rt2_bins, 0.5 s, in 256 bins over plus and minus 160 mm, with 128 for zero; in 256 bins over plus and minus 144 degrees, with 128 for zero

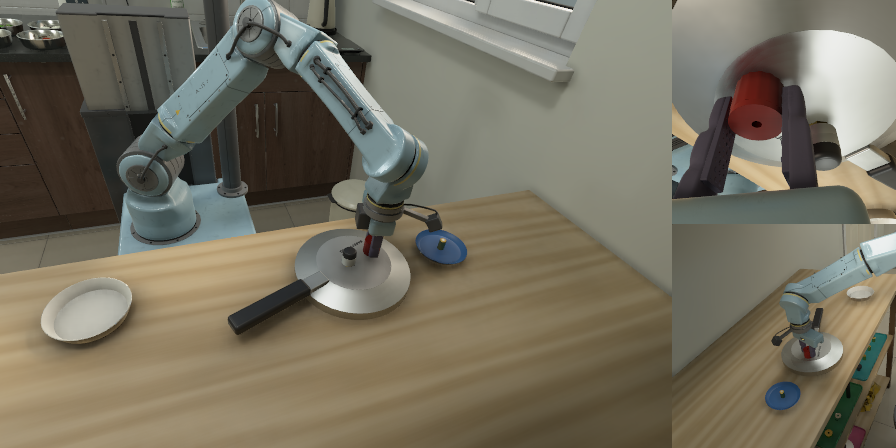R 453 378 53, 0 0 -100, 96 -29 1, 32. Camera 880 90 509, -70 34 -63, 35 93 10

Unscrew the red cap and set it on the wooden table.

0 124 140 128 128 128 184 255
